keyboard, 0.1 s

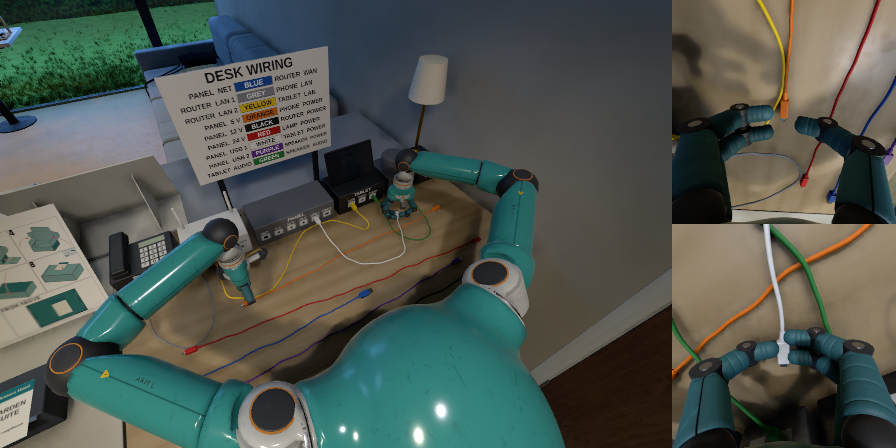R 205 752 754, 0 100 -1, -100 0 2, 6, tips 0 -14 129, 12 8 131, -12 11 130. L -249 703 422, 1 100 1, 52 0 -85, 20, tips 0 19 129, 12 -18 130, -12 -18 131. Base. Camera 754, -1 72 69, 100 1 0

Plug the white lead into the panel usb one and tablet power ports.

R> x6
